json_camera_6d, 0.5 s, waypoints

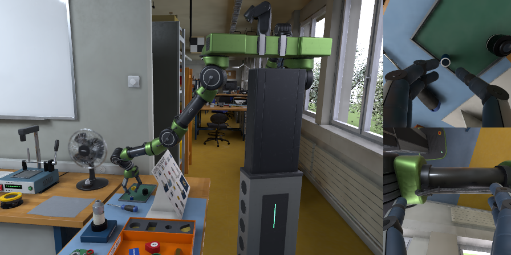R 538 -334 1459, -1 98 18, -18 -18 97, 126, tips 0 -75 146, 12 74 147, -12 74 147. L -355 376 1529, -1 98 18, 88 -8 47, 25, tips 0 22 145, 12 -21 146, -12 -20 147. Base. Camera 1558, 1 -98 -18
{"right": {"position": [0.538, -0.334, 1.459], "rotation": [-0.983, 0.026, -0.180, -0.181, -0.179, 0.967], "gripper": 0.126, "thumb": [0.000, -0.075, 0.146], "index": [0.012, 0.074, 0.147], "middle": [-0.012, 0.074, 0.147]}, "left": {"position": [-0.355, 0.376, 1.529], "rotation": [-0.474, -0.166, 0.865, 0.880, -0.080, 0.468], "gripper": 0.025, "thumb": [0.000, 0.022, 0.145], "index": [0.012, -0.021, 0.146], "middle": [-0.012, -0.020, 0.147]}, "base": [0.000, 0.000, 0.000]}

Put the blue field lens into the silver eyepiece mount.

{"right": {"position": [0.538, -0.334, 1.459], "rotation": [-0.984, 0.026, -0.179, -0.181, -0.179, 0.967], "gripper": 0.126, "thumb": [0.000, -0.074, 0.146], "index": [0.012, 0.074, 0.147], "middle": [-0.012, 0.074, 0.147]}, "left": {"position": [-0.357, 0.410, 1.536], "rotation": [-0.474, -0.167, 0.864, 0.880, -0.079, 0.468], "gripper": 0.011, "thumb": [0.000, 0.014, 0.145], "index": [0.012, -0.014, 0.146], "middle": [-0.012, -0.012, 0.147]}, "base": [0.000, 0.000, 0.000]}
